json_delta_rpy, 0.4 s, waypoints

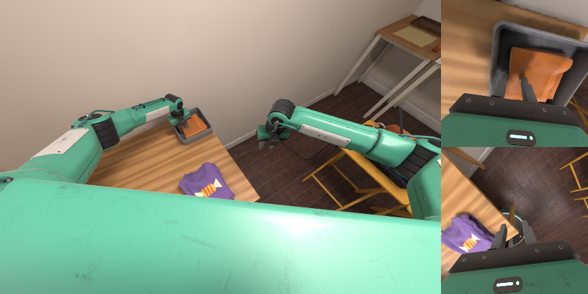R 512 -149 219, 0 0 -100, 13 -99 0, 34. L 693 279 46, 5 -5 -100, 62 -78 7, 31. Base. Head 6 60. Camera 123 7 856, 49 5 -87, 10 -99 0

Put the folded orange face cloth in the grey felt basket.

{"right": {"position": {"x": 0.0, "y": 0.2, "z": 0.4}}, "left": {"position": {"x": -1.1, "y": 1.2, "z": 49.7}, "rotation": {"roll": 0.1, "pitch": 0.3, "yaw": 0.1}, "grip": 0.37}}
